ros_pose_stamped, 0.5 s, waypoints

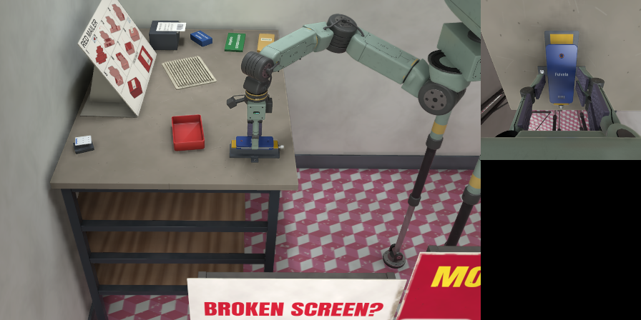R 787 -16 58, 0 0 -100, -14 -99 0, 55. Base. Camera 1027 1230 1034, -12 -76 -64, -99 14 1
pose: {position: {x: 0.7875, y: -0.0155, z: 0.0580}, orientation: {x: -0.997, y: 0.071, z: 0.001, w: 0.002}}
gripper: {position: 0.0553}
base: {forward: 0.0000, left: 0.0000, turn_left: 0.000}

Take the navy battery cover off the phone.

pose: {position: {x: 0.7876, y: -0.0158, z: 0.0572}, orientation: {x: -0.997, y: 0.071, z: 0.001, w: 0.002}}
gripper: {position: 0.0393}
